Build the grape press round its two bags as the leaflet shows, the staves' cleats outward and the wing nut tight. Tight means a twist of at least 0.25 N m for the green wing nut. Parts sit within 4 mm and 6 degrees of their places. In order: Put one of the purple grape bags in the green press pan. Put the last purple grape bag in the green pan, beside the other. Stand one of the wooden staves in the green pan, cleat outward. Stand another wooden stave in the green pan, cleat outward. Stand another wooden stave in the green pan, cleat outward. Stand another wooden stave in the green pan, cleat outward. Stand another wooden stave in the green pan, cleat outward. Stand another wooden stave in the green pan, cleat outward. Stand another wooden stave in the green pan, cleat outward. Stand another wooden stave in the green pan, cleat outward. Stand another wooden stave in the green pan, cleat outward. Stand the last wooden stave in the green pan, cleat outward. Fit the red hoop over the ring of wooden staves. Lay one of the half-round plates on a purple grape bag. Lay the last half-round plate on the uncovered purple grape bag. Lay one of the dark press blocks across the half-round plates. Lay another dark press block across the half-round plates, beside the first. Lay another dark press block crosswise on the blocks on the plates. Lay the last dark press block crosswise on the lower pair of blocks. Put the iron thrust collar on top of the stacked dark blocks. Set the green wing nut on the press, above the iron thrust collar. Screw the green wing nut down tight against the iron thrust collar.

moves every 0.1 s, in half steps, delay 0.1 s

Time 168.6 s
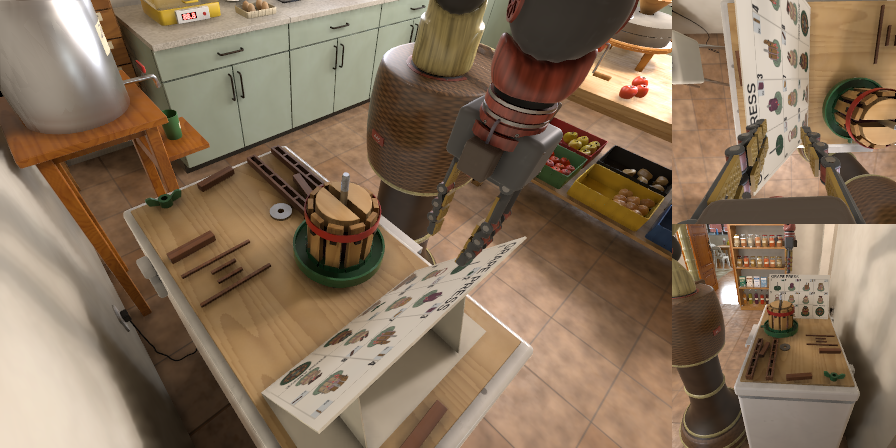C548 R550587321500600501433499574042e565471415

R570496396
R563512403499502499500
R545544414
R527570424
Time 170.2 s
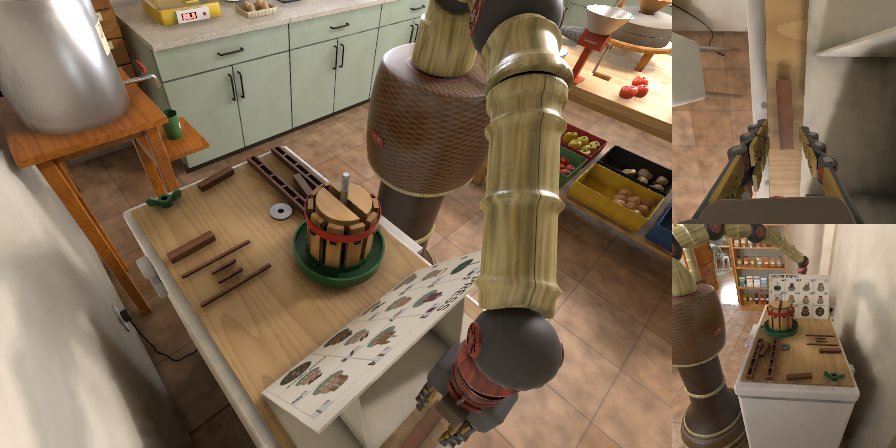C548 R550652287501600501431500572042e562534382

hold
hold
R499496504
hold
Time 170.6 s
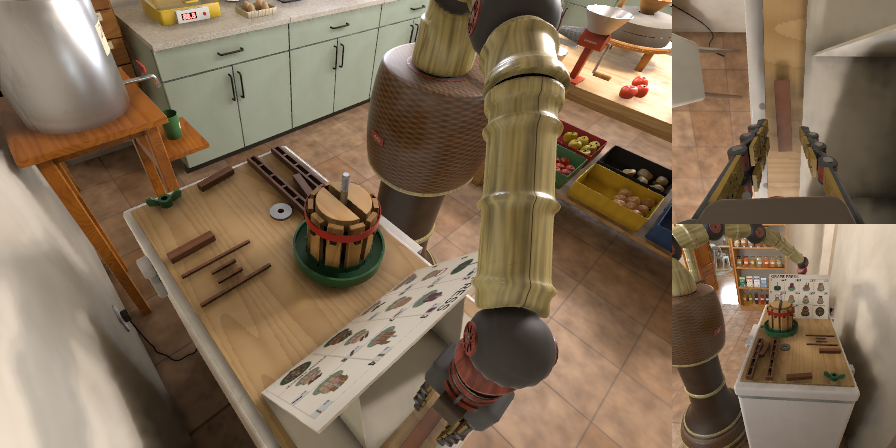C548 R550652287501600500431500572042e562535382

hold
R500494506
hold
hold
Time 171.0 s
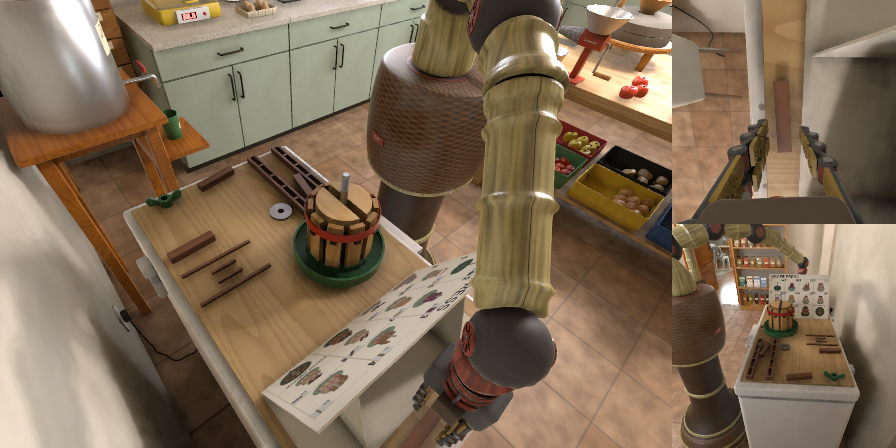C548 R550652288501600500431500572042e562535382

hold
R504502507499498501500
R510510510
R510524510
R504530507
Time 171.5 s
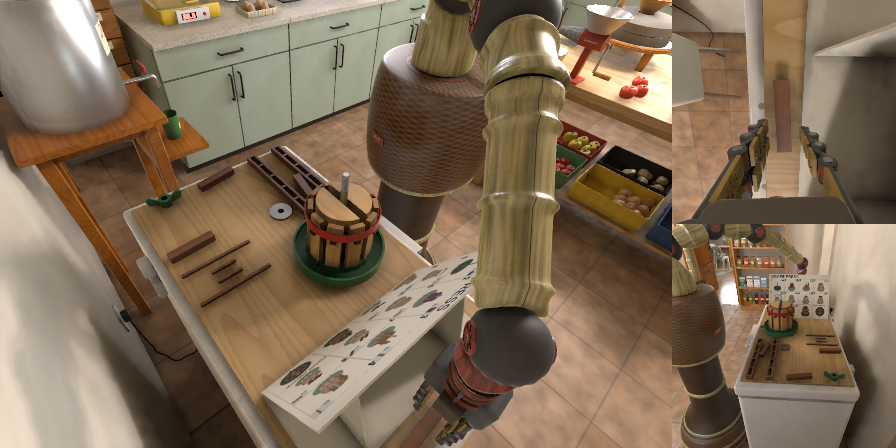C548 R550653288500600500430500572042e562535382

R500522506
R500504503
hold
R502494507500500500467
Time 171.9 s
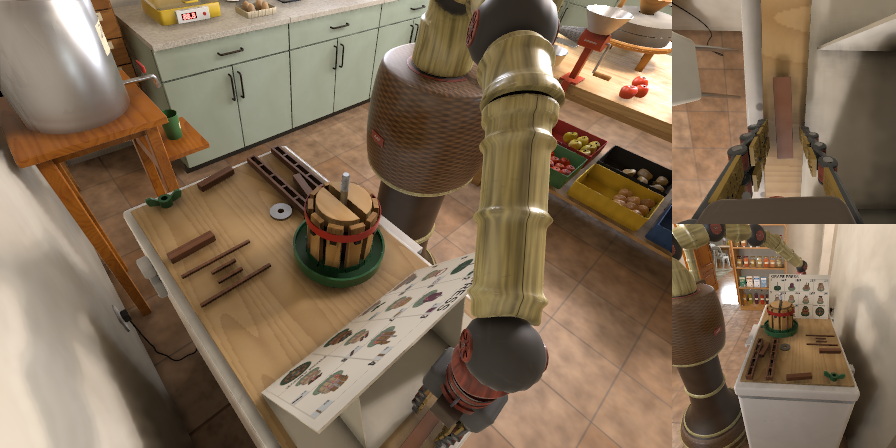C548 R551658288500600500430500572042e563538381

hold
hold
hold
hold
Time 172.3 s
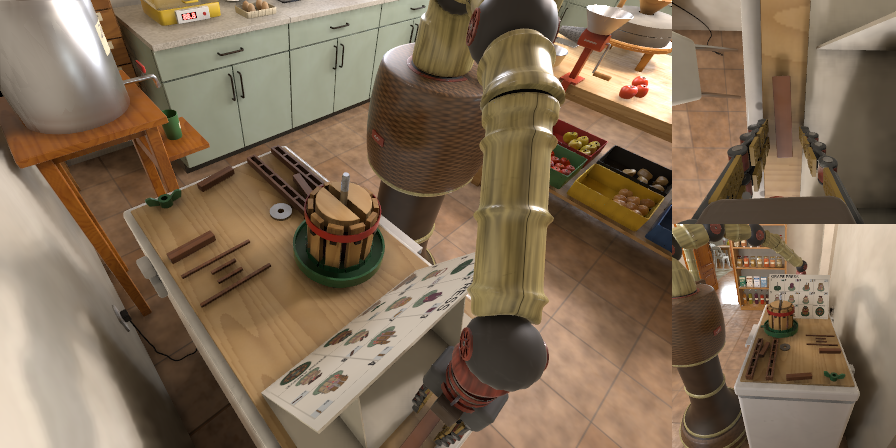C548 R551658288500600500430500572040e563538381

hold
hold
hold
hold
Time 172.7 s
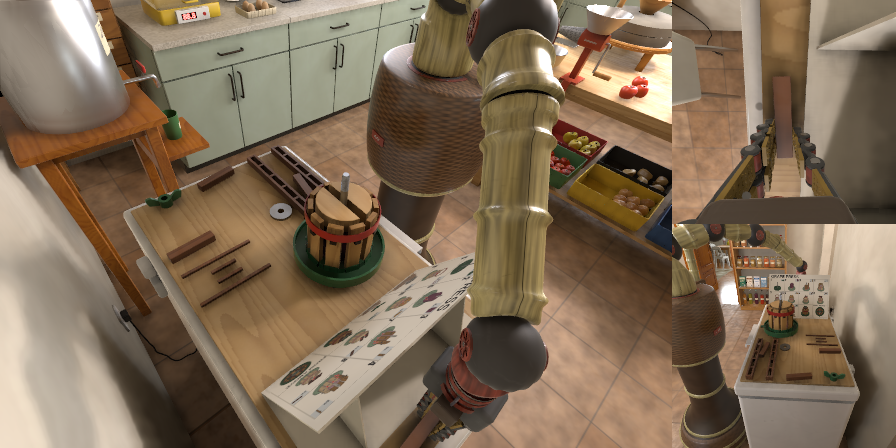C548 R551658288500600500430500572021e563538381

hold
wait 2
R502474504
R502446504
R503402503
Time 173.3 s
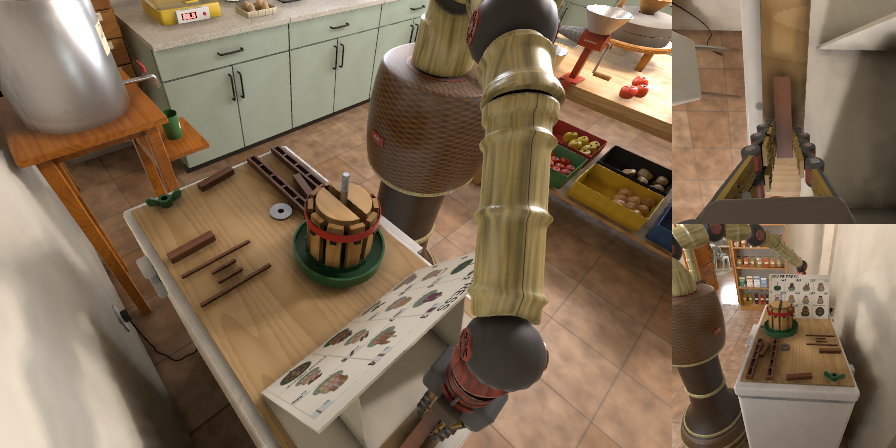C548 R551657289500600500430500572021e563537381

R504374507
R506354508
R509350514
R513352518501502501500
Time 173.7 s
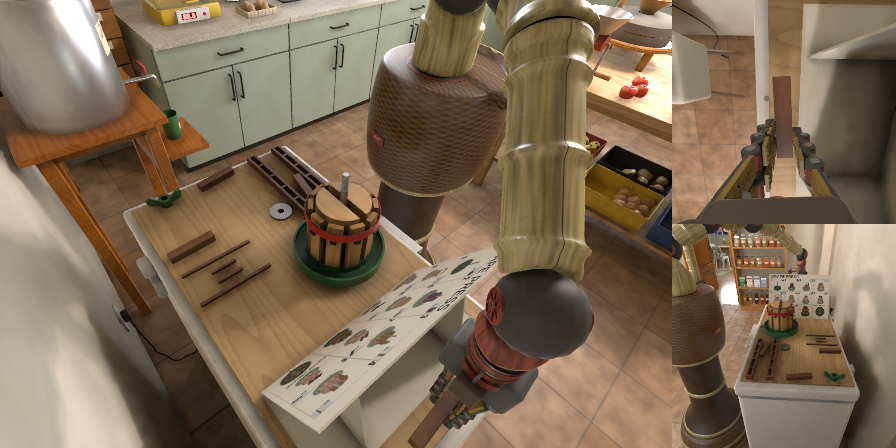C548 R551635289500600499430501572021e563520385

R516352521
R522356529
R525360540501502499500
R526374560501504499500
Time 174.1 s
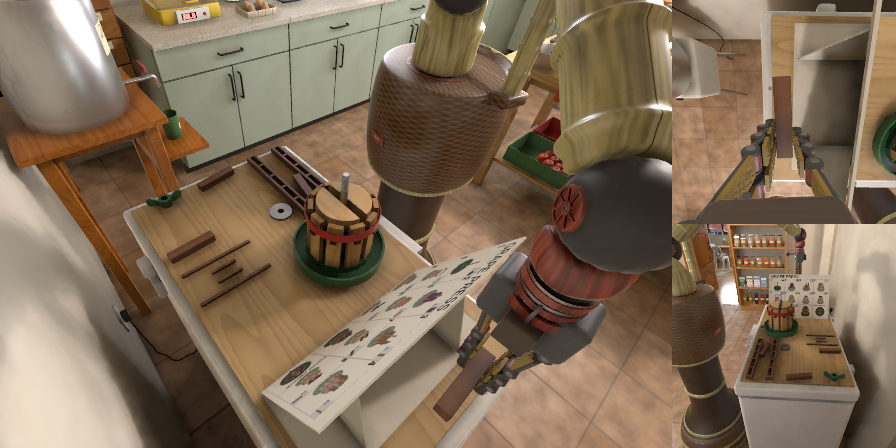C548 R554607293499600499431500572021e566499392

R523392578
R508424600503504500500
R490456614
R465488623
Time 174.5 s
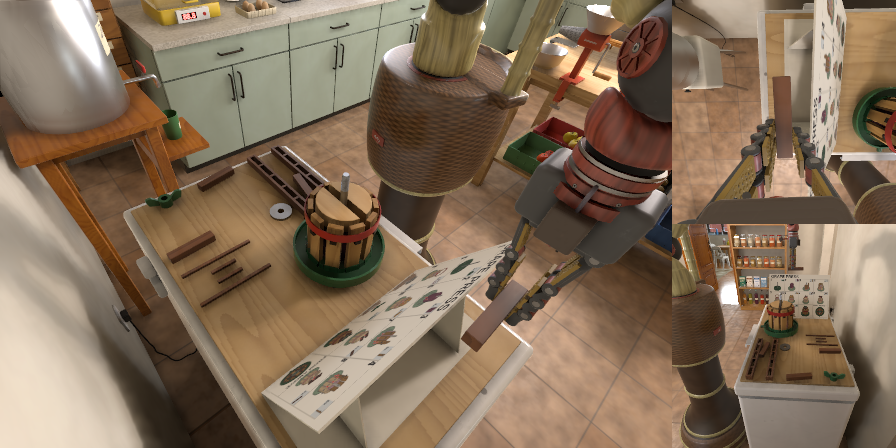C548 R558586307500600498433501574021e568478407

R446508628
R434524627
R429534623
R428542619
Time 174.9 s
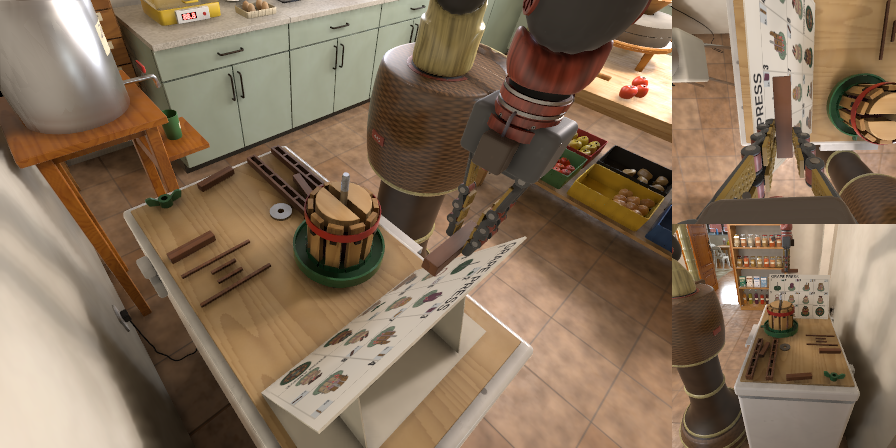C548 R549587331500600499433501574021e565466423

R429548617
R432550617501502501500
R433554616
R437560614501502501500
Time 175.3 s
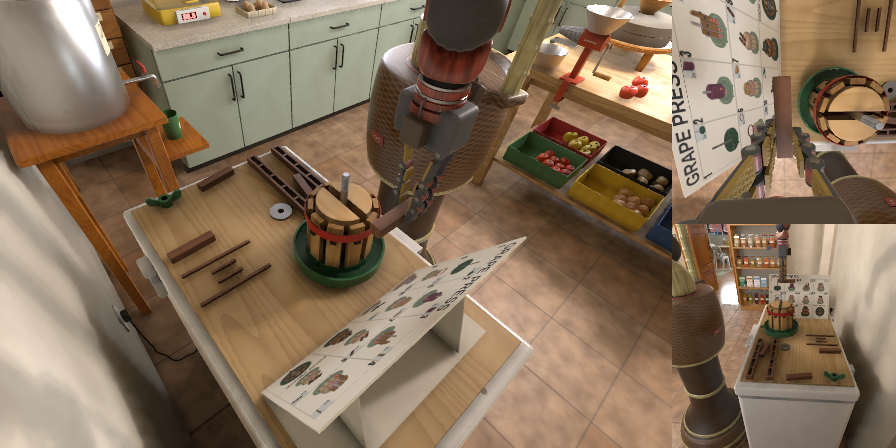C548 R533598357500600499434501575021e557461436

R443562608501502501500
R458554584
R474538555
R490518526
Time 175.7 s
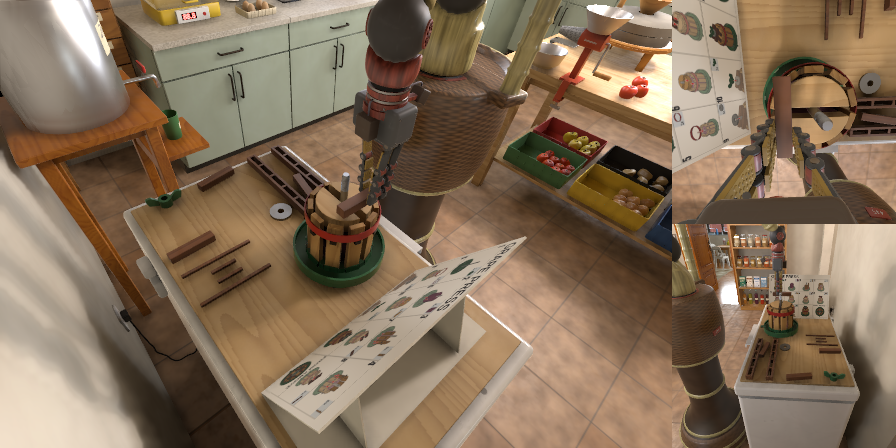C548 R522610376500600499435501576021e552462439

hold
R501496501
R500496503
hold
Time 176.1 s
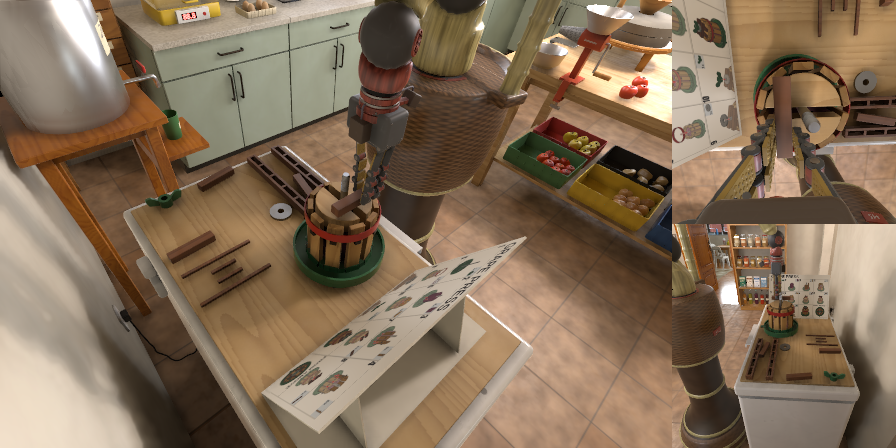C548 R521612378499600500435500576021e552463439

hold
hold
R501498501
hold
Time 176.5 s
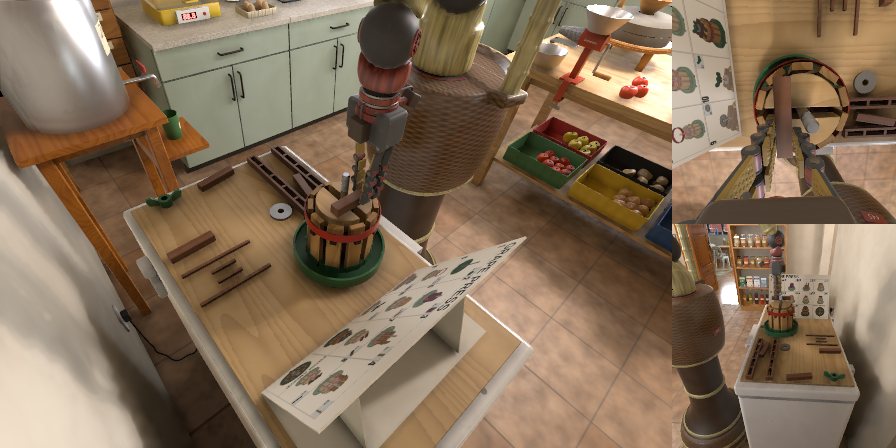C548 R521612378500600500435500576021e552463439

hold
hold
R496504507
R492512512
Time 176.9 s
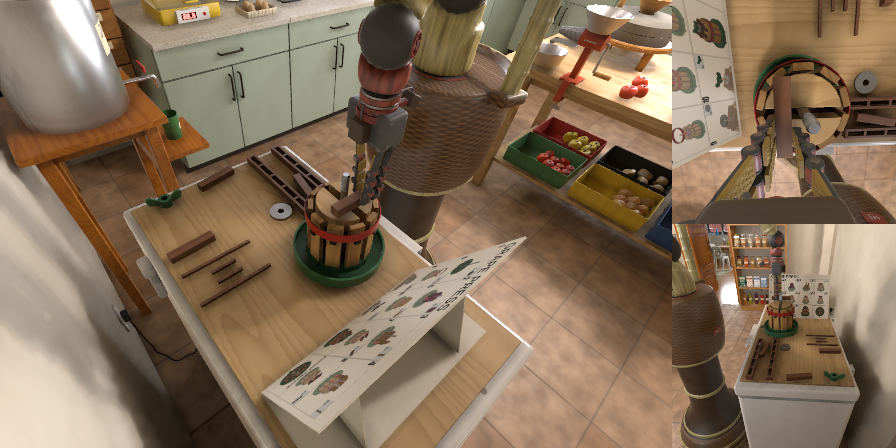C548 R521612378500600500435500576021e552463439

R492516512
R497512506500500500510
R502506504500500500509
hold
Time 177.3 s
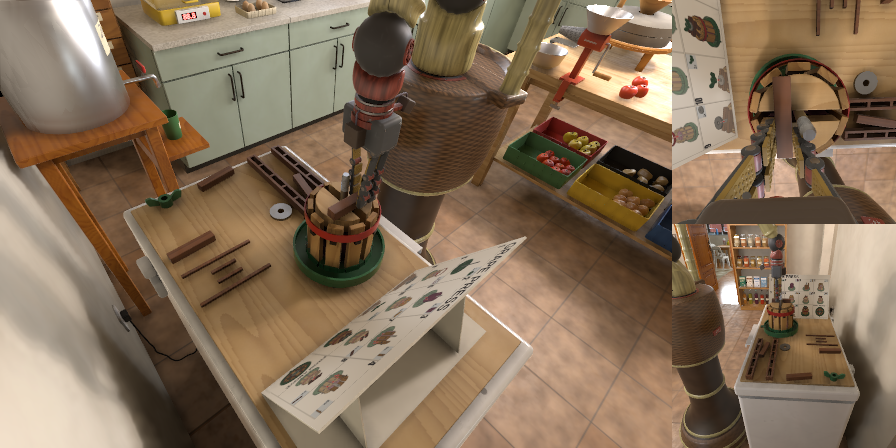C548 R520616379500600500435500576021e550465438

hold
hold
R500496503
hold
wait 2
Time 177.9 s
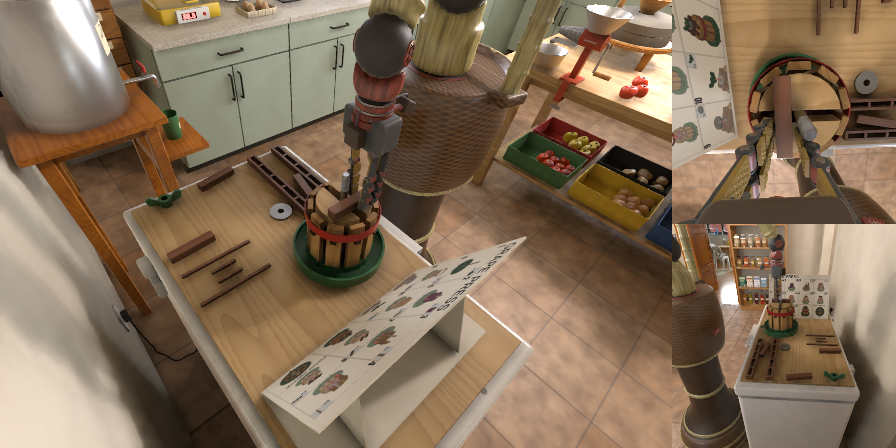C548 R520616379500600500435500576030e550465438

R502476504
R497454506500502500540
R486428515499510501540e513474539
R471416528500522500540e509470549
R449422546500534500540e498472552
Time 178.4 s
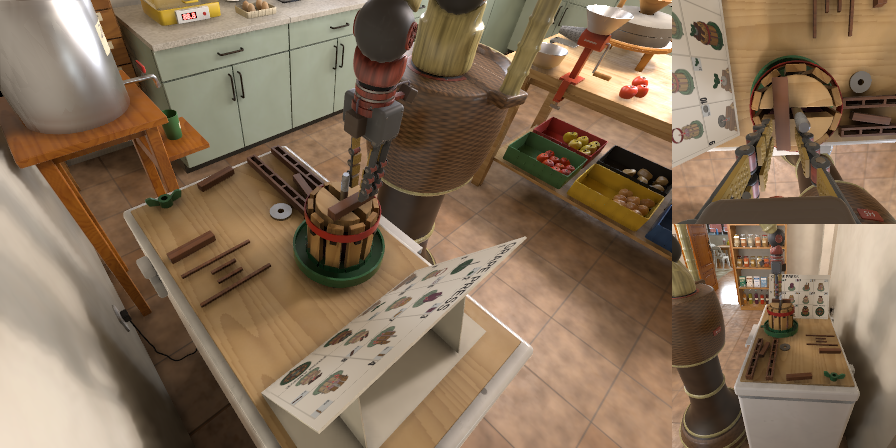C548 R518606380499600500438500578031e553459446

R426438559500544500540e485478543
R406472571500552500540e467492529
R395500574500554500540e452506516
R392530574503552500540e439522501
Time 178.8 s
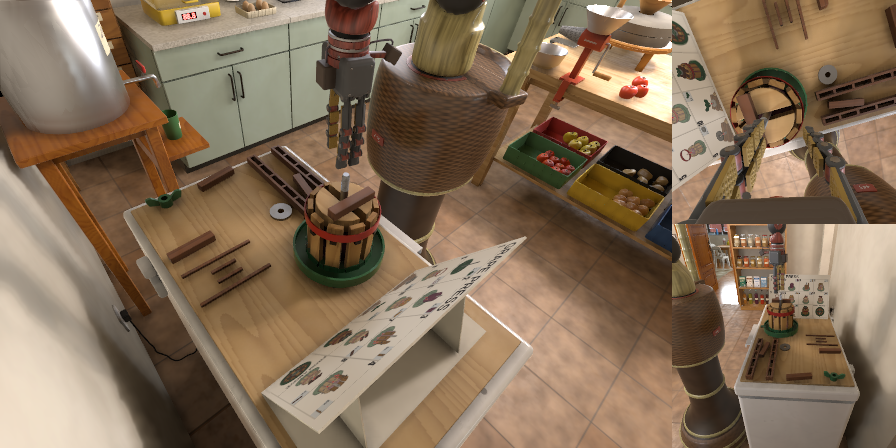C548 R505596390500600499460501592057e550456453

R393548570501548501540e429534494
R398564569501544501540
R400570566501540501540
R402576564503538503535
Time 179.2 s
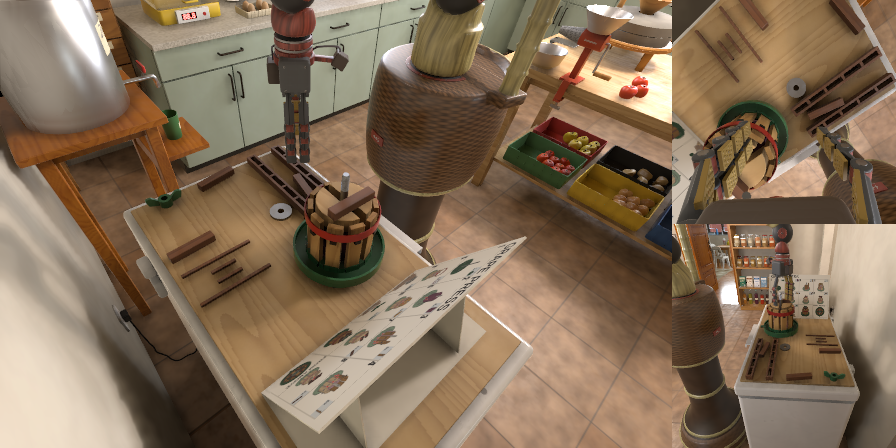C548 R481607406501600499497501600097e533463454

R403578563502538504500
R404582561500536503500
R407582561500536503500
R406584560500536503500
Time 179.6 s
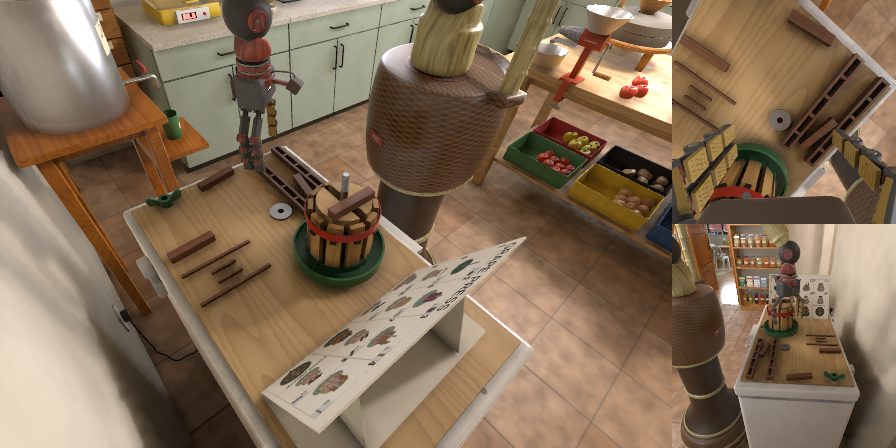C548 R461623417501600500522500597128e516475454

R407584558500536503500
R406584560500536503500
R407582561502538504500
R409582560502536504500
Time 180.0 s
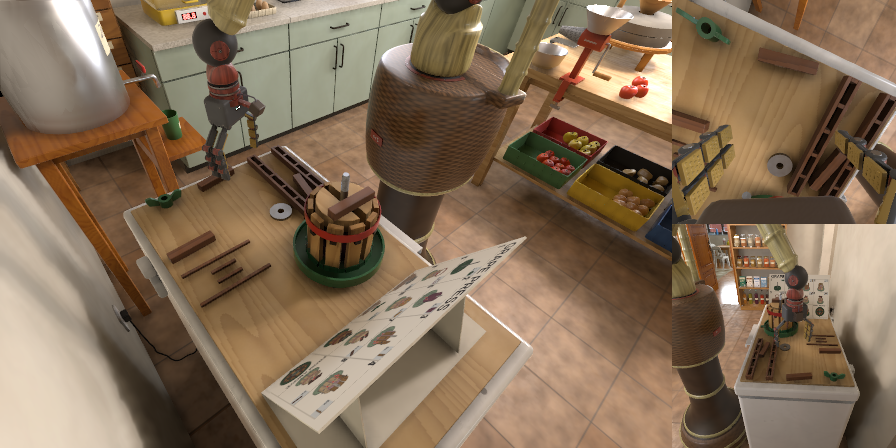C548 R445638427501600500543500590128e503486456

R416578555500534503500
R436564542500524503500
R457544528499514504500
R482522513
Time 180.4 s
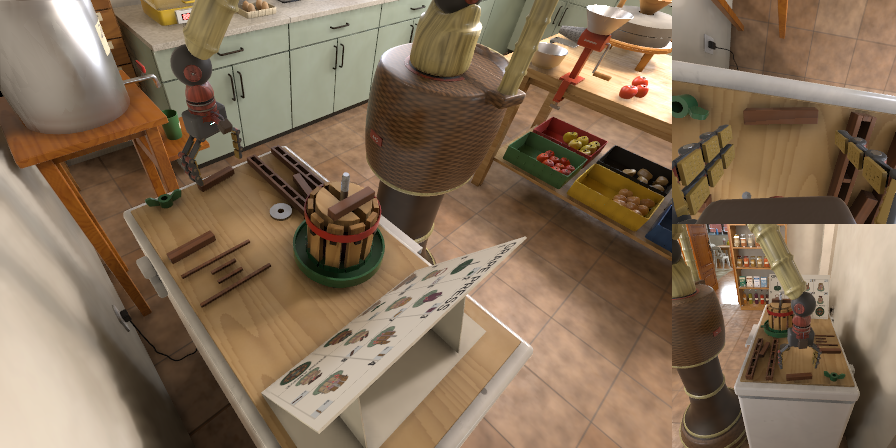C548 R428654438502600500563499578128e490502460

R497506506500502503500
hold
hold
hold
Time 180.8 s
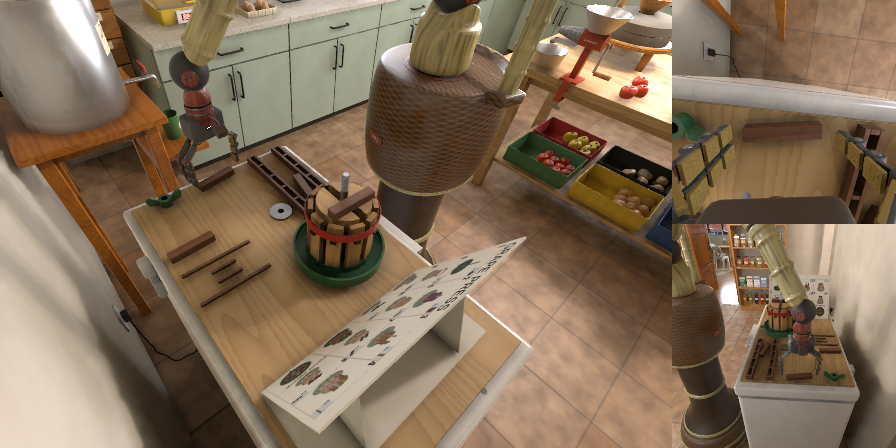C548 R426657440500600500565500576128e488505461

hold
hold
R501496499
R503496497
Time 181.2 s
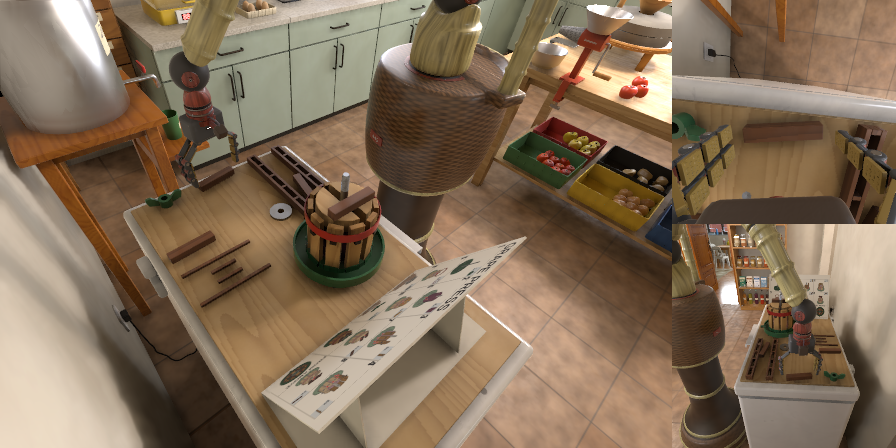C548 R425657439500600500565500576128e488505461

hold
hold
hold
R500506503
R499516504
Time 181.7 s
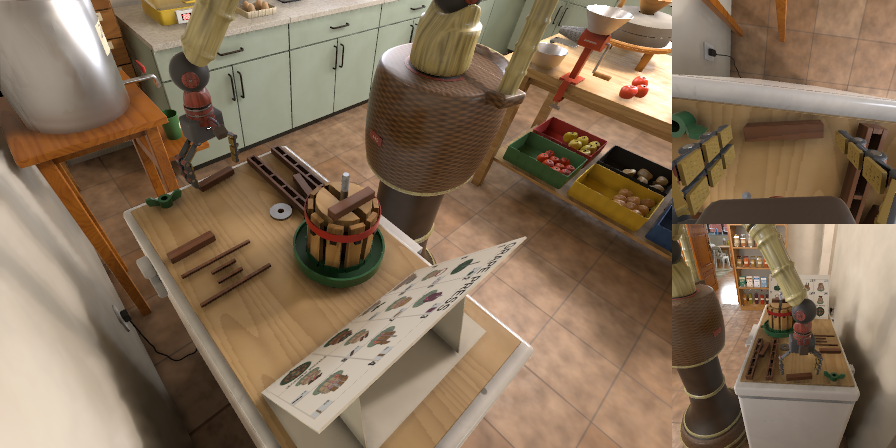C548 R425657439500600500565500576128e488505460

R499522504
R500520503
R501510501
hold
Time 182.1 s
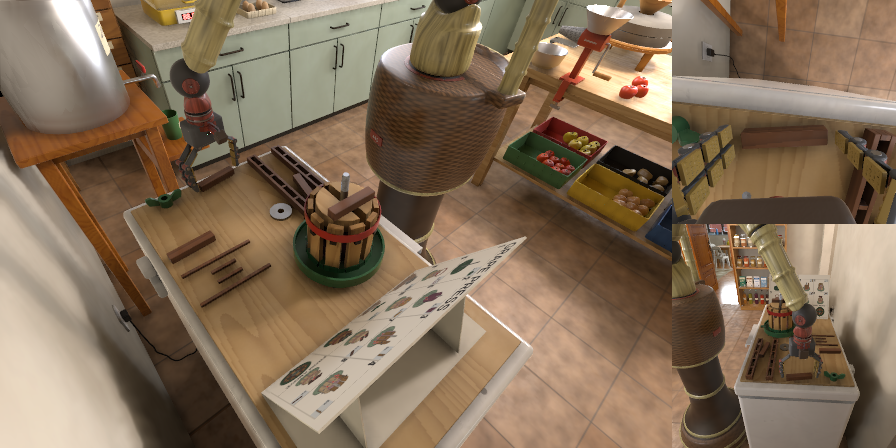C548 R425662439500600500565500576128e486509460

hold
R503496500500500500468
R501498501
hold
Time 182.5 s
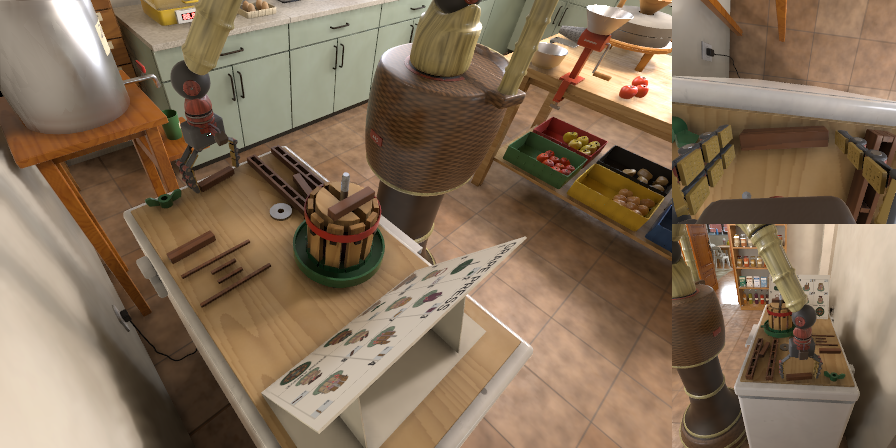C548 R425661439500600500565500576128e486509460

hold
hold
hold
hold
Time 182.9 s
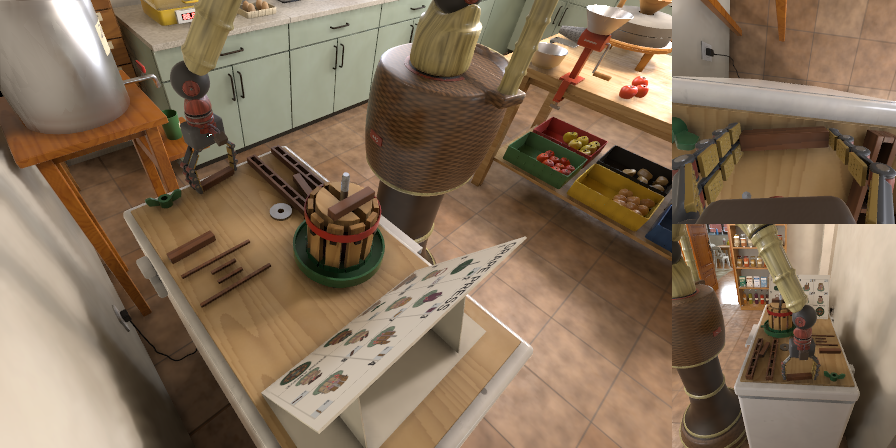C548 R425662439500600500565500576110e486509460

hold
hold
hold
R504486498
R511472494
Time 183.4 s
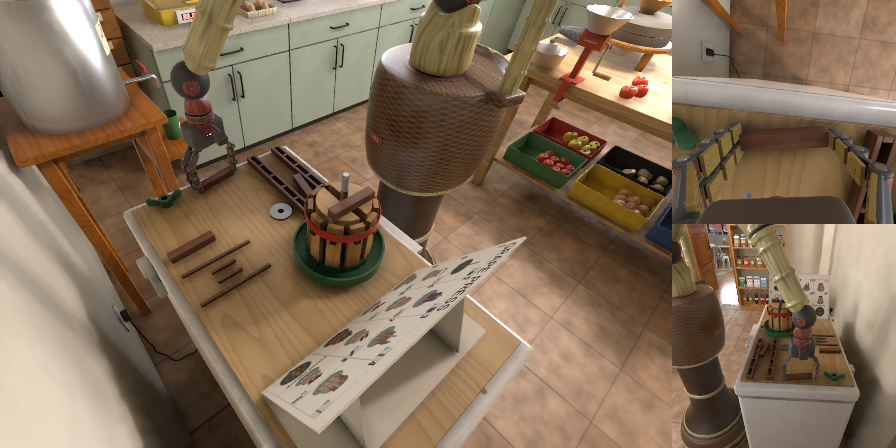C548 R425662439500600500565500576109e486509460

R533454479
R560446463
R582438448500502500500
R593434439
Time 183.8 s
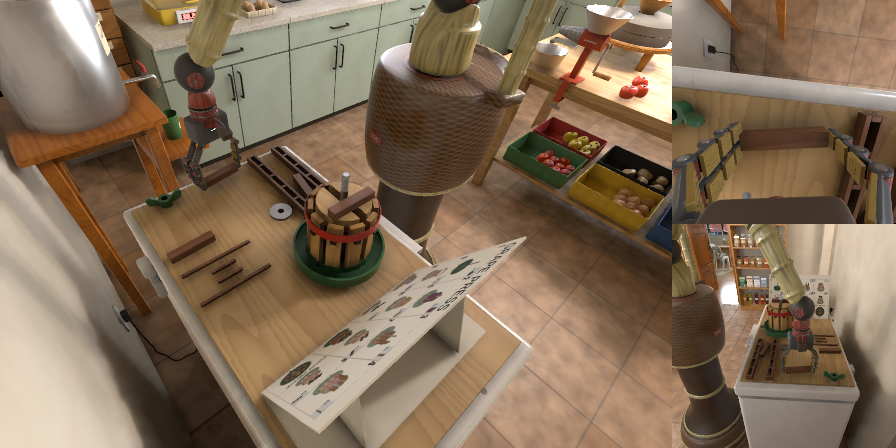C548 R431655435500600500565500576109e491501458

R598434436
R597434434
R597436437
R597436437
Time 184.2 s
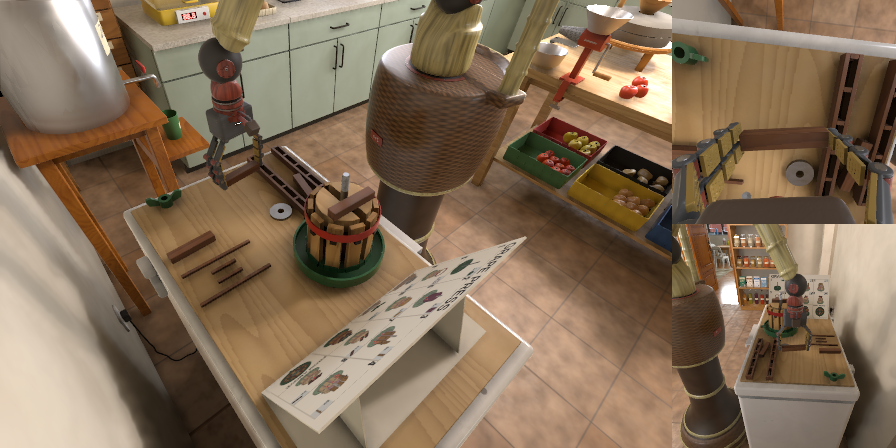C548 R450642422499600500565501576109e505488452

R597436437
R597434437501502499500
R597436437
R598438439499504499500
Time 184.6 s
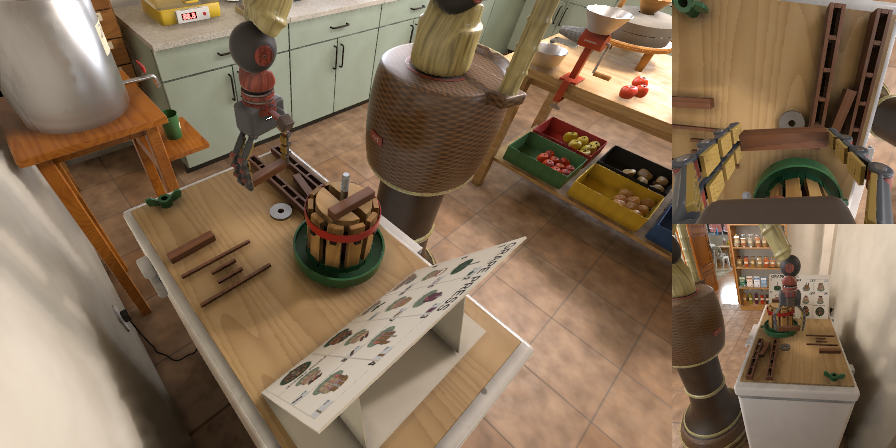C548 R469630409499600500566500575109e520476447

R600440440497508497500
R603444440500512497500
R603456440500514497500
R600470443500514497500
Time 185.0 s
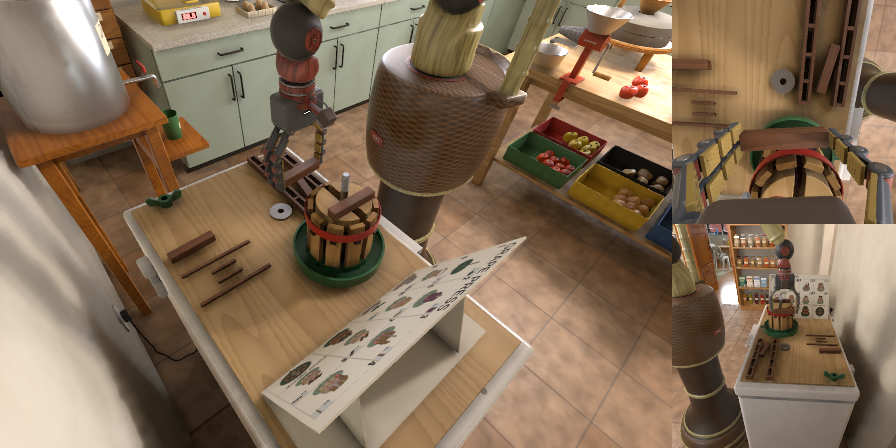C548 R489618396499600500569501572109e535467445

R581488455499512499500
R554498471500510497500
R527502489
R507498498
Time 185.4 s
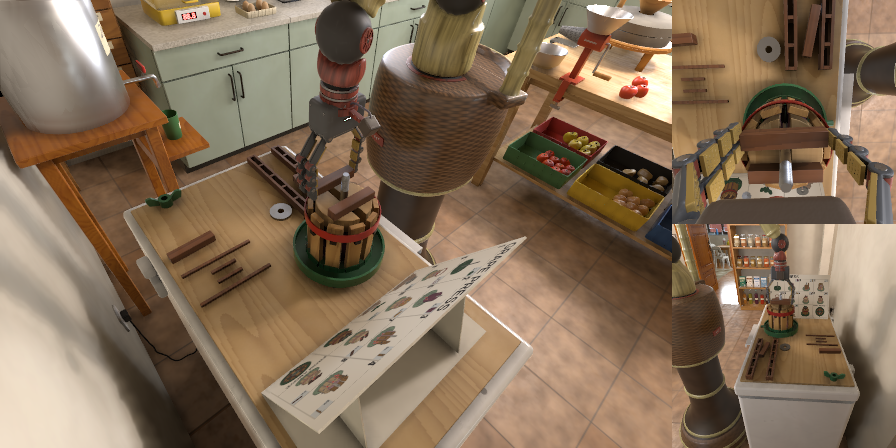C548 R507615386499600501576500565109e544465441

hold
hold
hold
hold
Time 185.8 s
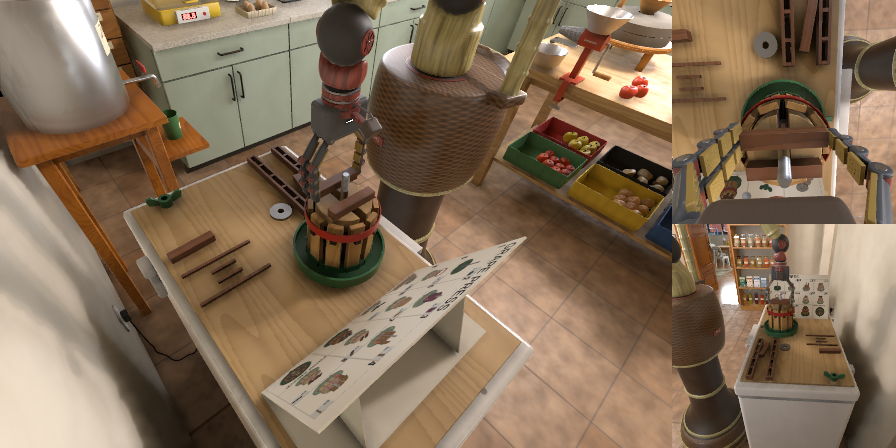C548 R507615386500600501576500565109e544465441

hold
hold
R502496504
hold
hold
